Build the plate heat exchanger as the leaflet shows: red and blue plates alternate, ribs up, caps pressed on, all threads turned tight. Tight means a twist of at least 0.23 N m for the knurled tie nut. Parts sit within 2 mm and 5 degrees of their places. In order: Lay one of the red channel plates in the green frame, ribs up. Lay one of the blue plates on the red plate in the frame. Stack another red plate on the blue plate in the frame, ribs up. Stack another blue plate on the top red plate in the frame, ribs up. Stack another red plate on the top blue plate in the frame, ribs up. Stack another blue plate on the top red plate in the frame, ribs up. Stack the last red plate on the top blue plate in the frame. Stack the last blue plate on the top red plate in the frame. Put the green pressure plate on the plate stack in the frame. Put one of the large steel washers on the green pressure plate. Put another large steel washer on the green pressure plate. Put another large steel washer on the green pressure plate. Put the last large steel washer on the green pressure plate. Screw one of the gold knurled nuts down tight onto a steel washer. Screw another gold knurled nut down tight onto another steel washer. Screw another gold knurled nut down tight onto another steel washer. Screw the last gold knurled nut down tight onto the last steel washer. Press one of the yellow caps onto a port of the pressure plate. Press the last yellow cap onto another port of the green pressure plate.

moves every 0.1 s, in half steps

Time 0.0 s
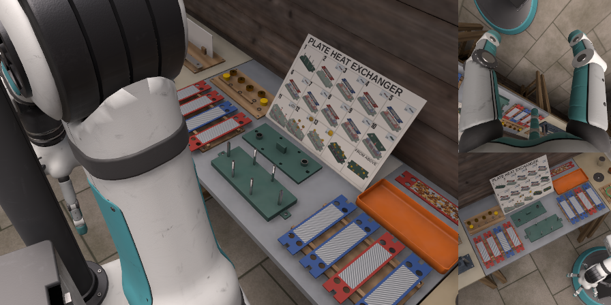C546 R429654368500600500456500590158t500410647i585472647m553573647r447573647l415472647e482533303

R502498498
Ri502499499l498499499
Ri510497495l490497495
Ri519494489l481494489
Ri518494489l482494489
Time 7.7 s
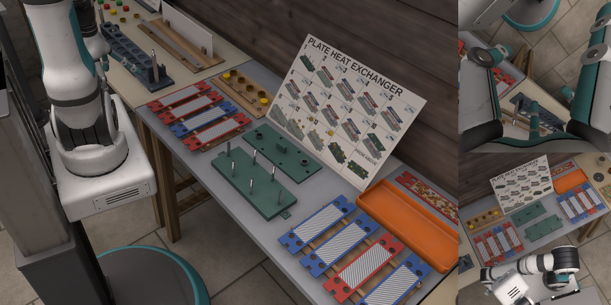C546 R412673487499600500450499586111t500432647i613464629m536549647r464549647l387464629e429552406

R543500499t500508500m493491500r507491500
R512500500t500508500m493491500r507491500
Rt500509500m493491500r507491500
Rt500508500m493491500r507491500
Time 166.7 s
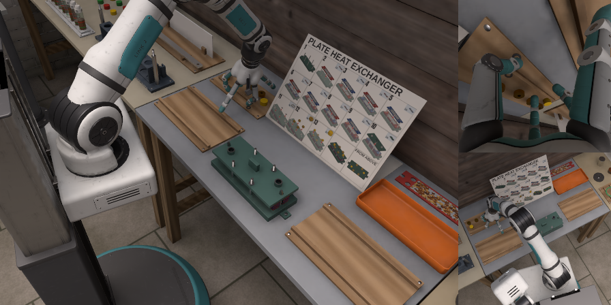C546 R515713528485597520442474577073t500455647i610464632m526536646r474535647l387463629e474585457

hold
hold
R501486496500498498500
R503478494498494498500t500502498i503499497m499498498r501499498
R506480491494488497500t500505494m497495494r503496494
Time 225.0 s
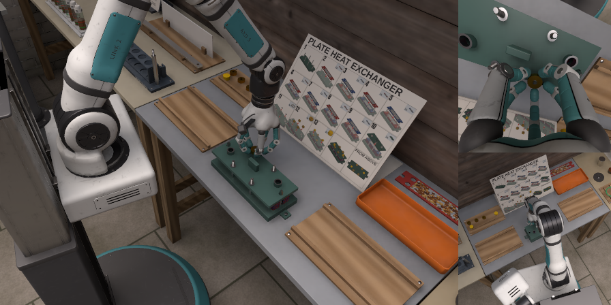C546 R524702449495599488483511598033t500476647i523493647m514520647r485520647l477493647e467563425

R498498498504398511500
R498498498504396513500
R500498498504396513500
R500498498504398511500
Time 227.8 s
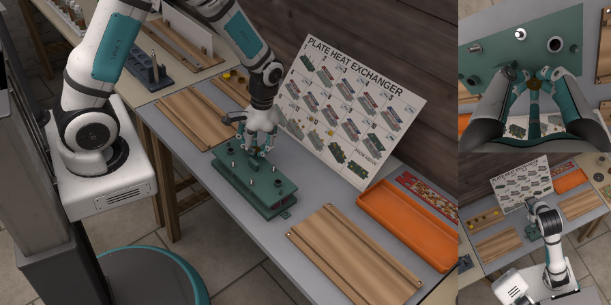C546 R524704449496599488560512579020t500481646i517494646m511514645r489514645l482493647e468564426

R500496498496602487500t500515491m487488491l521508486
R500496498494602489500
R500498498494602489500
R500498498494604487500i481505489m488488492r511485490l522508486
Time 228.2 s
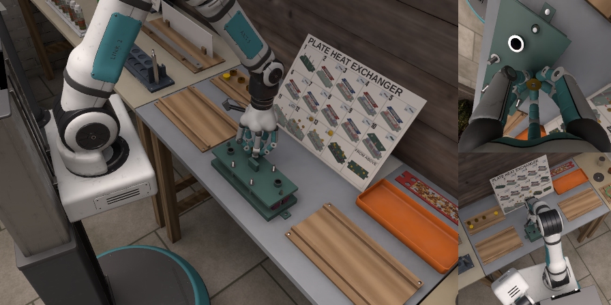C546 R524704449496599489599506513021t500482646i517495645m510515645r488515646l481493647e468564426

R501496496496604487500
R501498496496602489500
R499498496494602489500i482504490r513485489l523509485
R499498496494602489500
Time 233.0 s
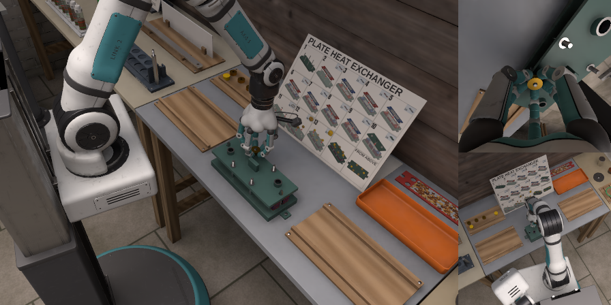C546 R524703449496599489406492467025t500481647i520494647m513517647r488516647l480493647e468564426

R498500498498520498500t500509494i485505491m490486491r509487490l515505491
R498500498497562491500t500513491i479507487m486482487r514482486l521507487
R498498498496592489500i480506488m487484488r512483488l520506488
R500496498496602487500l519506490
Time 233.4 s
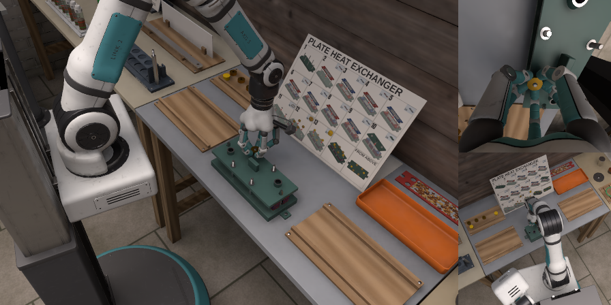C546 R524704449496599488401498517021t500482645i518494646m512514646r490515645l482494645e468564426

R500496498496602487500t500513493m487486489r511485490
R500496498496602487500m486486489
R500496498496604487500
R498498498496604487500i482509488r509484490l519504489
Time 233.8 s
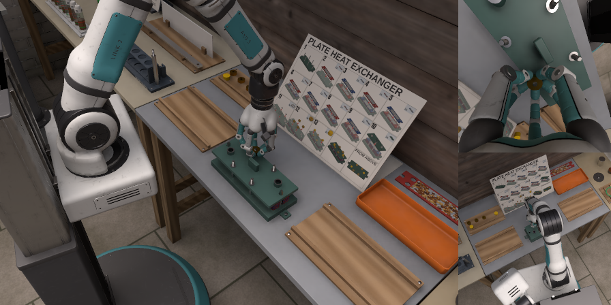C546 R524704449496599488442507581020t500481646i518493646m513513645r491515645l482494646e468564426

R498498498496602487500
R498496498496602489500i481508488m485488490
R498496498494604489500
R499498496494604487500
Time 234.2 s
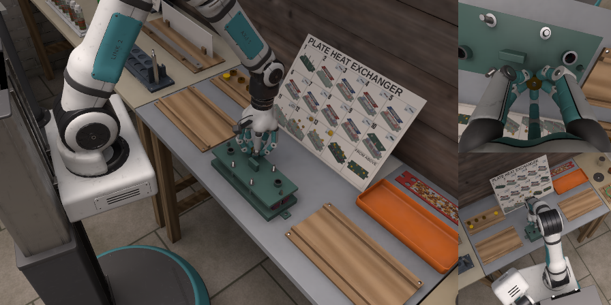C546 R524704449496599488517512598020t500481646i518494646m511514645r489513645l482493646e468564426

R499498496494602487500t500514492i481506489m487489492r511486491l520506488
R499496496496602487500
R501498496496602489500
R501498496494602489500r512486490l521506487
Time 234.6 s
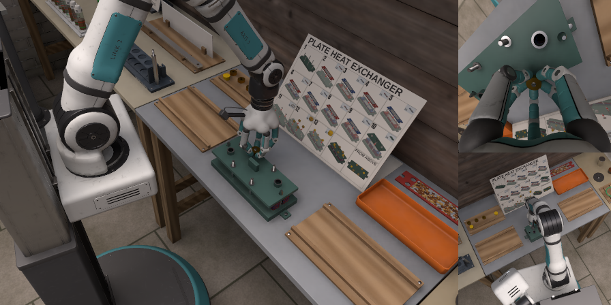C546 R524704449496599489582510557020t500481646i517494645m510514645r488514646l481493647e468564426

R499498496494604489500
R499498496494604487500
R499498496494602489500t500515491i482504490m489489492l522506486
R498498498496602489500
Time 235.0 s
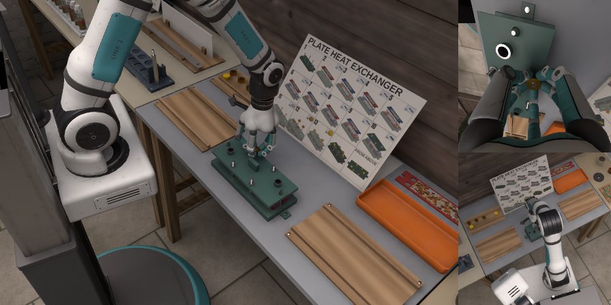C546 R524704449496599489598502482020t500481646i517495645m510514645r488514646l481494647e468564426

R499498496496604487500
R499498496494604487500t500514492i483503491r514486489l523504486
R498498498494602489500
R498498498496602489500
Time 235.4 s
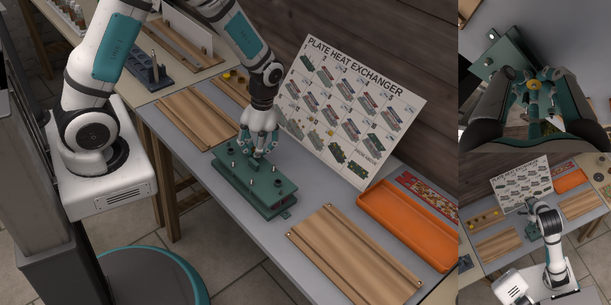C546 R524704449496599488556493418021t500482645i517495645m510515645r488514647l481494647e468564426

R498498498496602489500
R498498498496602489500r514485487l523503485
R498498498494604489500
R498498498494604487500
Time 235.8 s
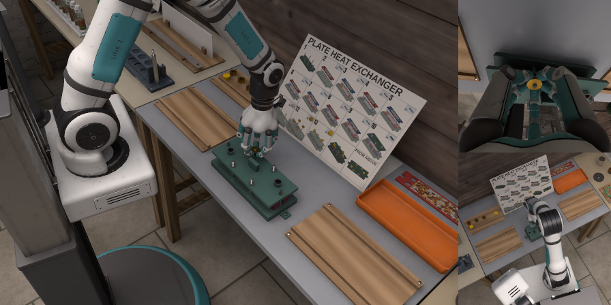C546 R524704449496599488481488403021t500482645i518495645m511515646r489515646l482494646e468564426

R498498498496602487500i482502491m488487491
R498498498496594489500t500510495i486501493m491490493r510488491l517502491
R498492498497548495500t500503499i495501498m496497498r503496498l506501498
R500488498500494502500t500499500i500501500m499500500r499500501l500500501
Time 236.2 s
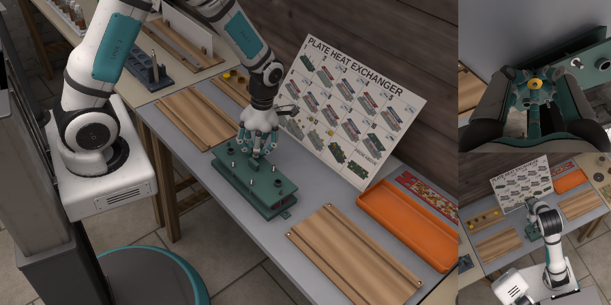C546 R524703449496599488437488424022t500481646i519494646m512515647r488515647l481494646e468564426

R500490498503446507500i500501499m500501499r499501500l499500500
R498492498505412509500t500500499i500500499
R498494498504398511500t500500499i500499499m501500499r501501499l499500499
R498498498504396513500t500498499i502499499m502502500r500502499l497499499
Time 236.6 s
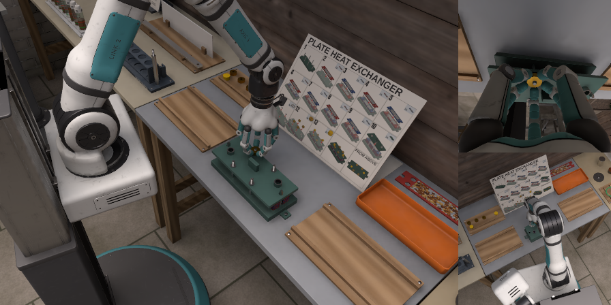C546 R524702449496599488497488401025t500480645i520494646m512517646r487516647l480494646e467563425

R500500498504396513500t500497500i503499500m502502500l496499500
R500500498504398513500t500498500i502499500r498502500l497499500
R498498498504398513500m501502500r498502500
R498498498504396513500t500499500r498502500
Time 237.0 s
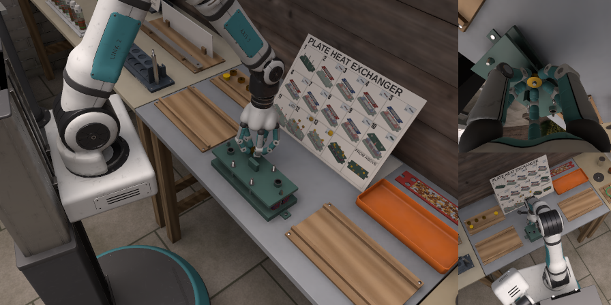C546 R524702449496599488569494428031t500477645i522494645m514519646r486519646l477493646e467563426

R498498498504396511500t500498501i501499501m501501500r499502500
R498498498506398511500i502499501
R498498498504398513500
R501500496504398513500
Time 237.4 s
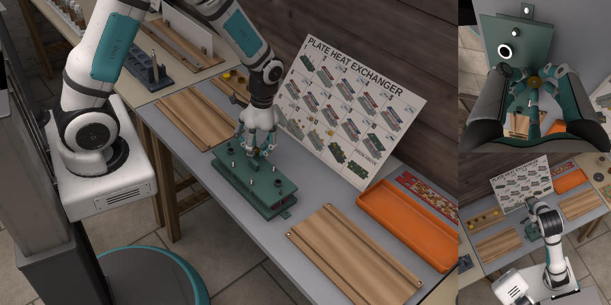C546 R524702449496599488600504498033t500475646i523493646m514520646r485520646l477492646e467563425

R500500498504396513500
R498498498504396513500t500499500
R498498498504398513500
R498498498504398513500
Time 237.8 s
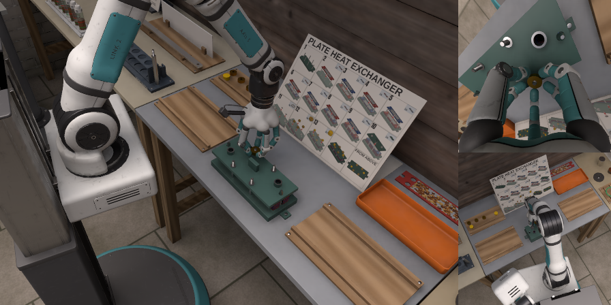C546 R524702449496599488571512569034t500475646i524493646m514520646r485520646l477493646e467563426

R500498498506396511500
R500498498506396511500
R498498498504398513500
R498498498504398513500
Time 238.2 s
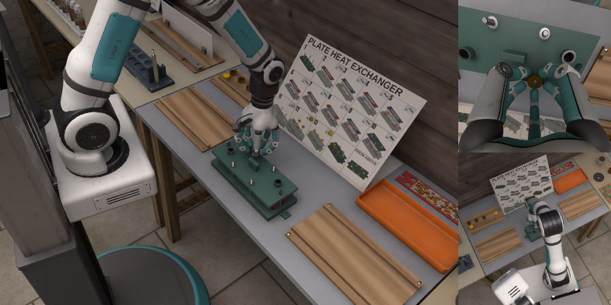C546 R524702449496599488500512599034t500475646i524493646m514520646r485520646l477493646e467563425

R498498498504396511500
R498498498504396511500
R498498498504398513500
R500500498504398513500
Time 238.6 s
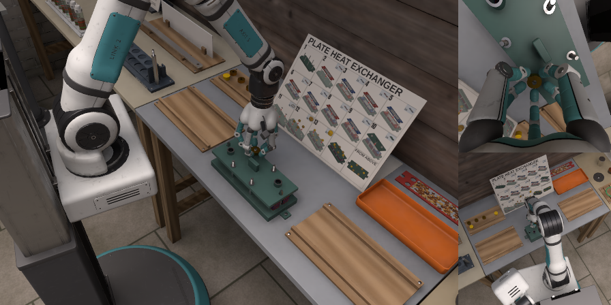C546 R524702449496599488428505570034t500475646i524493646m514520646r485520646l477493646e467563425

R500500498504398511500
R498498498504396511500
R498498498504396513500
R500500498504402513500t500501500i499500500m500499500r501499500l500500501
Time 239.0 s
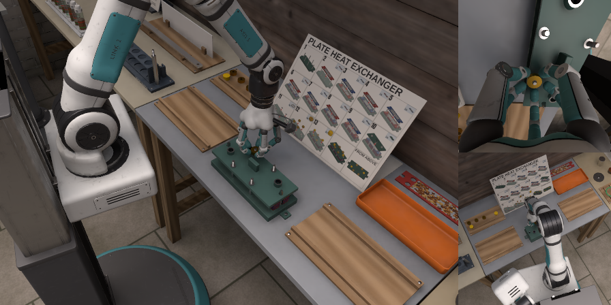C546 R524702449496599488400496499034t500475646i524493646m514520646r485520646l477493646e467563426

R500504498505426509500t500505500i496501500m498497500r503496500l504501500
R499508496503454505500t500508500l504501500
R499504496502478502500t500504500i496501500m497497500r503496500l505501500
Rt500504500i495501500m497497500r503496500l504501500
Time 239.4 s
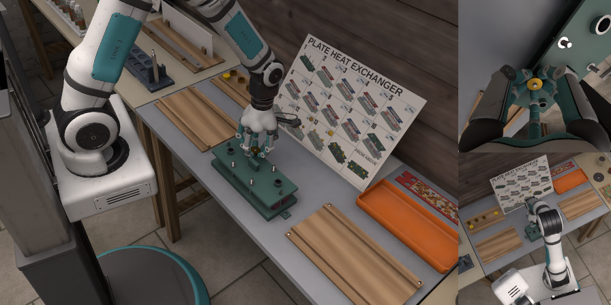C546 R524704449496599488405492468026t500480647i520494647m512517646r487517647l480494647e468564426

R498500498500498500500t500499500m497497500r501500500l504501500
R498500498i498501500m497496500l499500500
R498500498500508500500t500506497i493503496m496494496r506492495l508503496
R498500498499544494500t500512494i485505491m491488491r511486491l515505491
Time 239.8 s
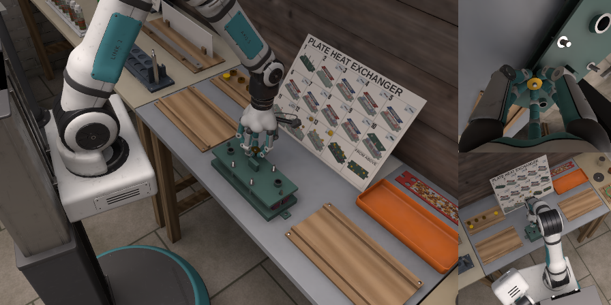C546 R524704449496599488404493474023t500480646i518494647m511515647r488516647l481494646e468564426

R500500498498582489500t500514493i482506489m490486489r512484489l519506489
R500498498496600489500t500510495i486506492m491489492r509487492l515504492
R500498498496602489500t500511494i484508490m489488491r510485490l517504491
R498498498496602487500t500513493i482509488m487486489r511483489l519503489
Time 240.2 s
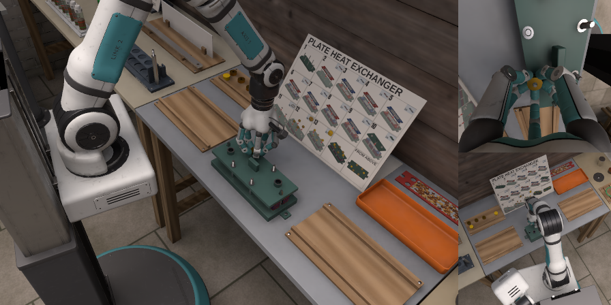C546 R524704449495599489411501546021t500482646i518493646m512514646r489515646l482495646e468564426

R498496498494602487500i481510487r512483488l520503488
R498498498496582489500i482510488
R499498496497556493500t500514492i483513488m485487489r510483489l520502488
R499496496499540496500
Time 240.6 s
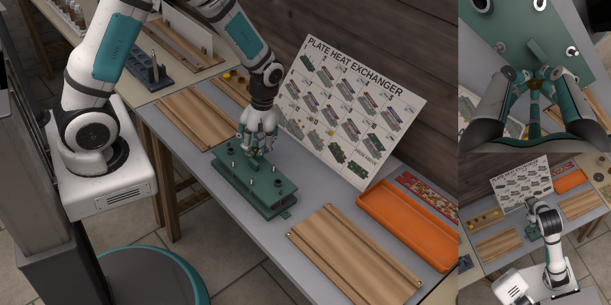C546 R524704449495599488449508586021t500481646i517492646m512514645r489515645l482495646e468564426

R501496496499534496500
R499496496499534496500i482513487l520502488
R498496498497534495500
R500498498497546493500
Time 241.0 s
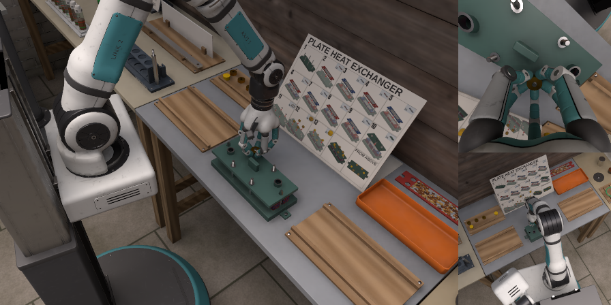C546 R524704449495599488474510596021t500481646i517492646m511514645r489515646l482495646e468564426

R500498498496574489500
R499496496496594487500i483513488m487488491l521502489
R499496496494602489500
R501498496494594489500t500511494i488512491m490493494r509488493l517500491
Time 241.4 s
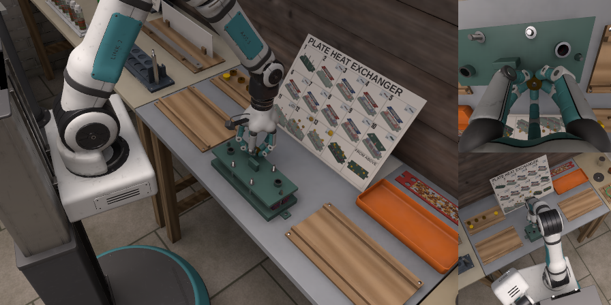C546 R524704449495599489543512590021t500481646i517493646m511514645r489515646l482494647e468564426

R501498496495568491500t500512493i486513490m489491493r510487491l519500489
R499498496497544493500t500514492i484513489m488489492r511485490l521501488
R499498496499536496500t500515491i483513488m488488491r512484488l522502486
R500498498498534498500
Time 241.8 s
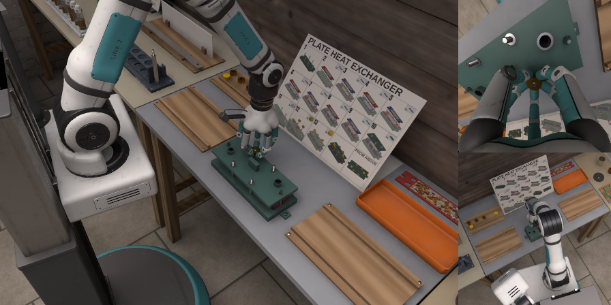C546 R524704449496599489572510569021t500481646i517494646m510514645r488515646l482494647e468564426

R500498498496534497500l522503486
R498498498500492500500i484513489r513484489
hold
Rm490488492l522504486
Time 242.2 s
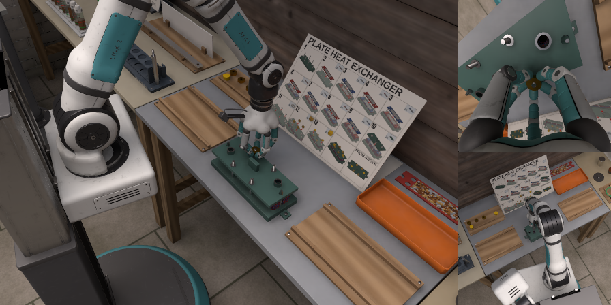C546 R524704449496599490572510569021t500481646i517495645m509515645r487515646l483493647e468564426

hold
Ri484510490m492487493r515484488l522506486
R501498496498512500500t500511494i489508493m495491496r512488492l517504490
R501498496497550495500r512488491l517504489
R501498496495584491500t500512494i488509493r512488491l518504489
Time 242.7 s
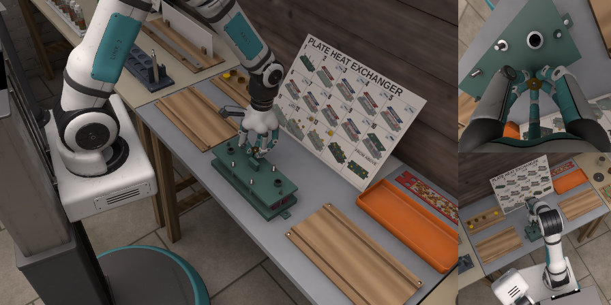C546 R524704449496599490587509549021t500481646i517493645m511514645r489516646l482494647e468564426

R500496498496598489500t500512493i487511492m492491494r512487490l519503488
R500496498496600489500i488511492m491492495r511487491l518502489
R501496496496600489500t500513492i486512491m490490493r512485489l520503487
R499496496495588491500t500515492i484513490m489489493r512483488l523501486
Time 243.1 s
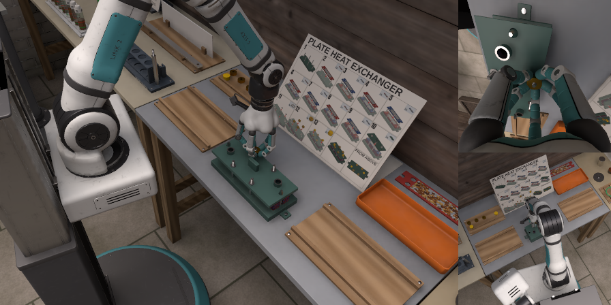C546 R524704449496599489597502477021t500482646i517492646m512514645r490516646l482497646e468564426

R499498496497552493500t500515491i484515489m487490492r511482488l523497486
R500496498t500514492m486490492r510481488
Ri485516489m484491491l524496486
R500496498500502500500i485517489r508480488l524495485
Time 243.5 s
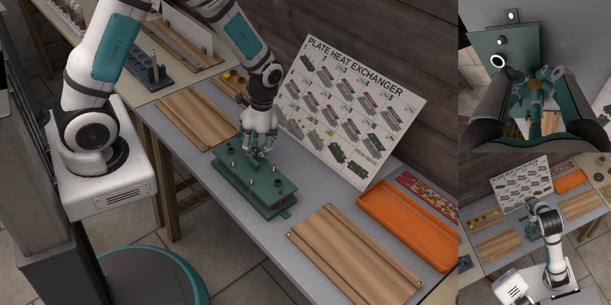C546 R524704449496599490593500464021t500482646i517492646m513513645r492517646l482498646e468564425

hold
Ri485517489m483492492l525494485
R500496498498514500500
R500496498497554495500i483508490m482494492r507481488l525493485
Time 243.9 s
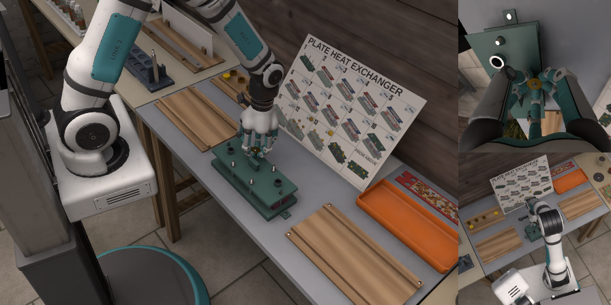C546 R524704449496599490592500461020t500482646i519498645m513512645r492516646l482497646e468564425

R500496498496590489500
R498496498496606489500t501516491m480496492r504480489l525490485
R501496496495594491500
R499496494497554495500t501513492i486514490m478499492r500475488l525499485
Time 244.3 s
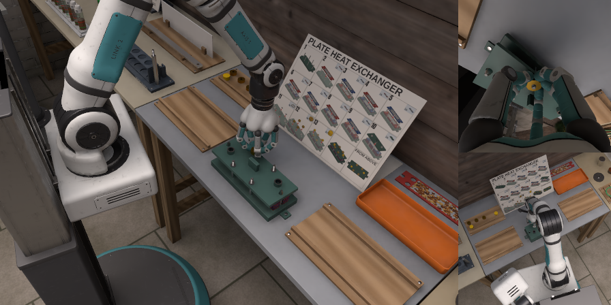C546 R525704450496599490543492410019t500484645i513494645m514508644r496520646l489484643e468564426

R495496491498520498500t501512493i490515492r499472487l518511488
Ri494510495m482498493r500472486l512518492
Ri494505496m486494493r500472486l514517490
R498498498500500500500i494502496m486495493r499472485l514517489
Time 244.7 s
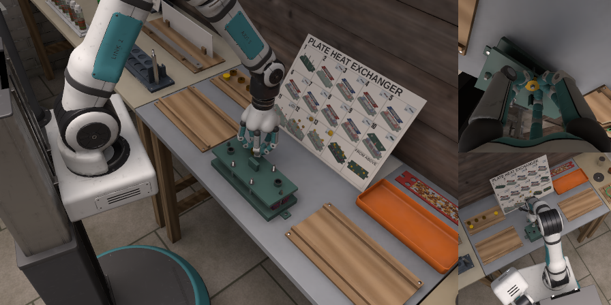C546 R525704450497599490539492408019t500483645i513502643m509512645r495519646l488484644e468564426

Ri494501497l514518489
Ri496500497m488495493l515518488
Ri496500498r500471485
R498498498500500500500i497499498l515519488
Ri497499499m489495494
R498498498i497498499l516519487
hold
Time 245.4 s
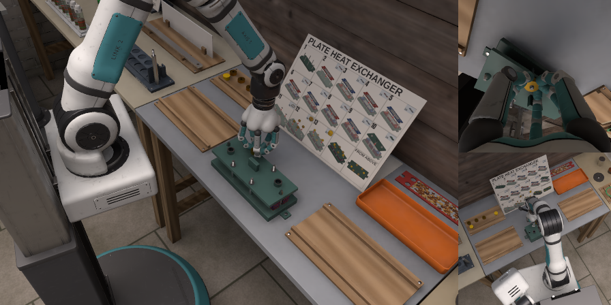C546 R526704450497600491538492408018t500485644i512501643m508512644r494520646l487485644e468564426

Rt500510494i499498500m492495495r505476487l514517489
Rt500504498i501500500m495498498r501489496l506506496
Rt500499500i501501500m499500500r500499500l499500500
Ri501501500m500501500r499500500
Rt500499500r499500500
Ri501500500m501501499r499500499l500501500
Rt500498500i502500500m501501499r498501499l498500500
Rt500497500i504499500m503503499r496503499l495499500
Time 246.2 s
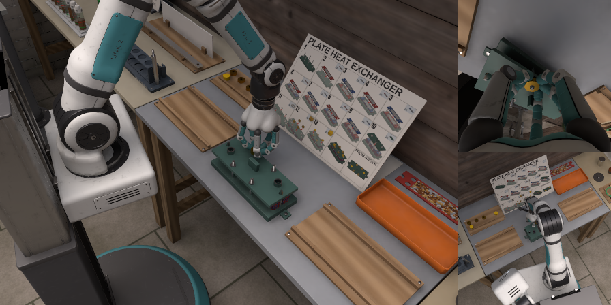C546 R525704450497599490538492408024t500482645i514500643m509515644r493523646l485483644e468564426

Rm502503500
Rr497502500l495500500
Rt500499500i503498501m501501501r498499501l498503501
R495488493498500502500t500494501i508495503m504505502r495500501l494505502
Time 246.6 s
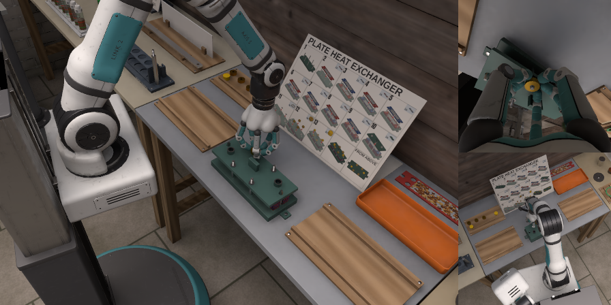C546 R525704450497599490538492408030t500479645i518499643m511517645r489524647l480484645e468564426

R491476490495498503500t500491501i511493503m506507502r493501500l491505502
R491480492497476506500t500491501i510493502m506507501l492504501
R495492495499446508500r496501500
R500498498503430509500l497502500
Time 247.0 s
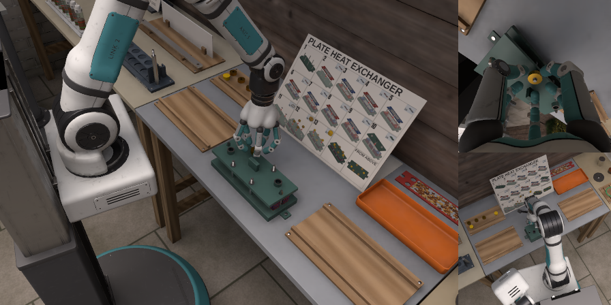C546 R524701449495599487562493422044t500470646i528491646m517524646r483525646l472489646e466563425

R500498498505428509500
R498498498505430509500i501499501
R498498498503430509500m501500501
R500500498501452506500
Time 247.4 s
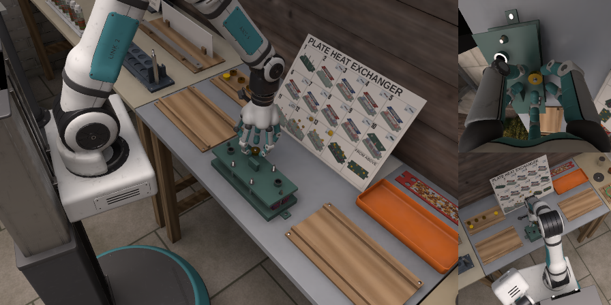C546 R524701449496599487593499463046t500469646i529490647m518525646r482525647l471490646e466563425

R500500498502482502500
hold
hold
R498504498
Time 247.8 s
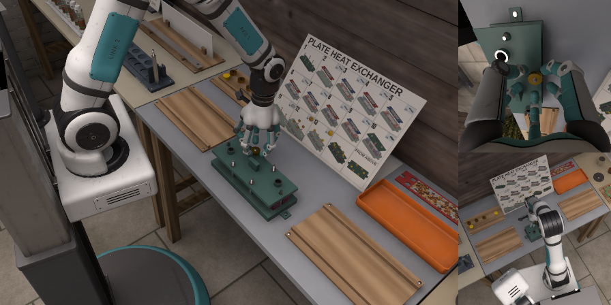C546 R524701449496599488594500467046t500469646i529490647m518525647r482525647l471490646e466563425

R498508498
R498512498
R496512497
hold
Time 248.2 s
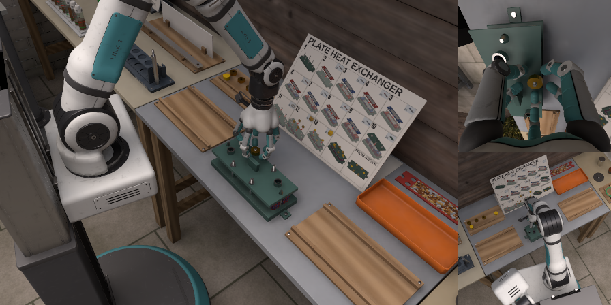C546 R524704449495599488594500467046t500469646i529490647m518525647r482525647l471490646e468564426

hold
R500498498t500501501i498501500m498498500r501498500l501500501
Rt500504501i495502500m496495500r503495500l504501501
Rt500505500i495502500
Rt500506500i495502500m496495500r503495500l506502500
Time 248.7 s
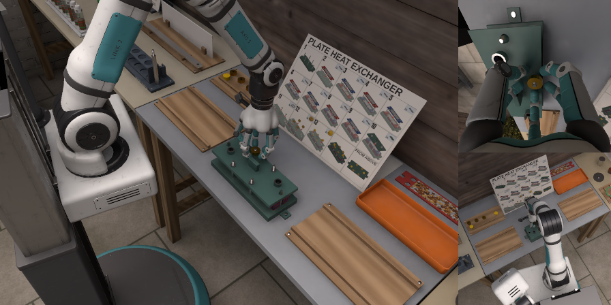C546 R524704449495599488594500467038t500473647i526492647m516522647r484522647l473491647e468564426

Rt500506500i495502500m496495500r503495500l506502500
Rt500505500i495502500m496495500r503496500l506502500
Rt500506500i494502500m496495500r504495500l506502500
Rt500506499i494502499m496495499r504495499l506502499
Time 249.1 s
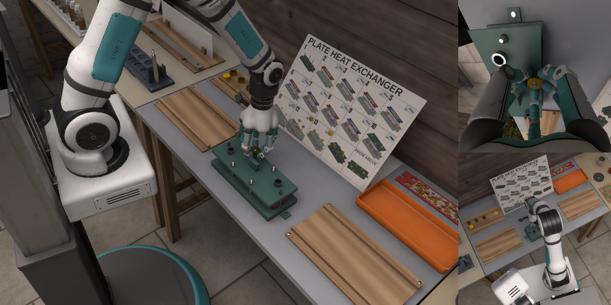C546 R524704449496599488594500467026t500479647i521494647m512517648r487517647l479493647e468564426

Rt500506500i494502500m499499499r504495500l506502499
Rt500504498i493502497m495493496r504495497l507502497
Rt500512493i482505490m488483489r511486490l518506490
Rt500519487i472508480m482475480r516477481l527509481
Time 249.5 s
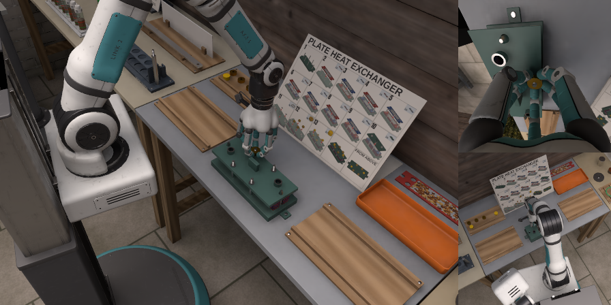C546 R524704449495599488594500467021t500482647i518495647m511515647r489515647l482494647e468564426

Rt500516490i477507485m485479484r513481485l523508485
Rt500515491m485480485r513482486
Rm485481486l522508486
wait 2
R498496498500512498500
R498496498498522498500
